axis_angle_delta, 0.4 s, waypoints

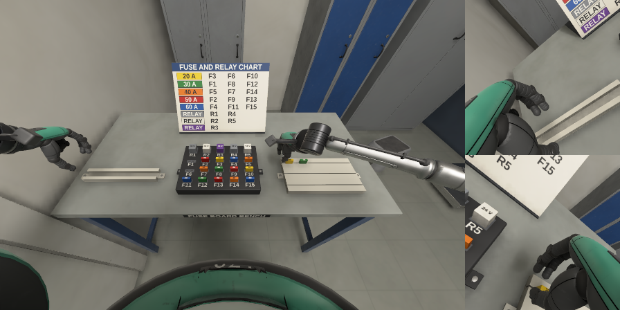R 480 -189 80, 2 -1 -100, 100 -1 2, 19, tips 15 29 124, 24 64 125, 6 63 125, -10 41 66, -21 39 59. L 385 447 184, 0 0 -100, -100 1 0, 47, tips 15 -15 124, 24 -78 126, 7 -78 125, -10 -40 66, -22 -39 60. Base. Head 0 49. Camera 90 0 555, 64 0 -77, 0 -100 0

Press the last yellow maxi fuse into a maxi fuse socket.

right position: 1.0 -3.9 -1.5; rotation: -0.65 -0.16 0.74 0.6; gripper: 1.9; thumb: 0.0 0.0 0.0; index: 0.0 0.0 0.0; middle: 0.0 0.0 0.0; ring: 0.0 -0.1 -0.1; little: 0.0 0.0 0.0
left position: 0.0 0.0 0.0; gripper: 4.7; thumb: 0.0 0.0 0.0; index: 0.0 0.0 0.0; middle: 0.0 0.0 0.0; ring: 0.0 0.0 -0.1; little: 0.0 0.0 0.0
base: 0.0 0.0 0.0
